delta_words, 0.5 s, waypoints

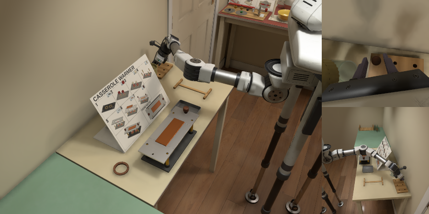R -72 957 1459, -55 83 10, 17 0 99, 44. Base. Camera 1011, -1 66 75, 100 1 0

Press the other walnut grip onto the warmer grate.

R down 16 B500500500
